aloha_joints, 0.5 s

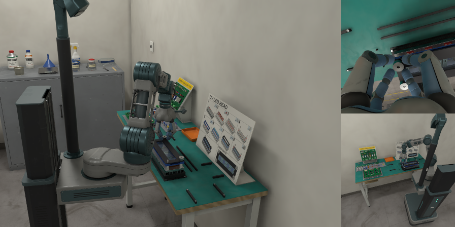R joints 25 -87 18 104 0 57 -157, 385 264 101, 0 0 -100, -78 -63 0, 30, tips 0 -25 157, 25 0 157, 0 25 157, -24 0 157. Torso joints 537. Base. Camera 92 -1200 792, 20 91 -36, 98 -20 3
[0.438, -1.525, 0.320, 1.820, -0.004, 1.000, -2.733, 0.19, 0.000, -0.025, 0.157, 0.025, 0.000, 0.157, 0.000, 0.025, 0.157, -0.024, 0.000, 0.157, 0.537, 0.000, 0.000, 0.000]

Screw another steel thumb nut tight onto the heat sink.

[0.440, -1.528, 0.319, 1.826, -0.003, 0.995, -2.732, 0.19, 0.000, -0.024, 0.157, 0.024, 0.000, 0.158, 0.000, 0.024, 0.157, -0.024, 0.000, 0.157, 0.537, 0.000, 0.000, 0.000]
